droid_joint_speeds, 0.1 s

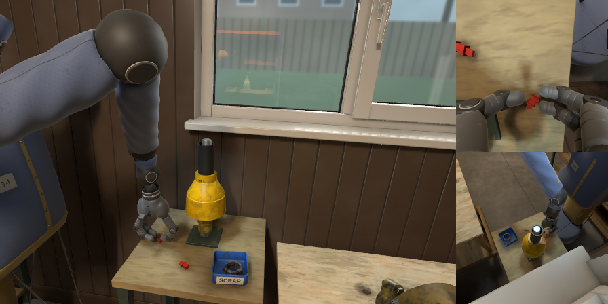R joints 120 -4 -120 125 -47 3 45, 484 169 728, 6 8 -100, -98 20 -5, 23, tips 0 -24 159, 15 22 160, -15 22 160. Torso joints 494. Base. Camera 767 -661 1340, -5 95 -31, 100 7 4

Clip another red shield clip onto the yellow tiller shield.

[-0.10, -0.09, -0.04, -0.10, 0.00, -0.06, -0.02, 0.88, 0.000, 0.016, 0.010, 0.000, -0.002, 0.010, 0.000, -0.016, 0.010, 0.000, 0.000, 0.000, 0.00]
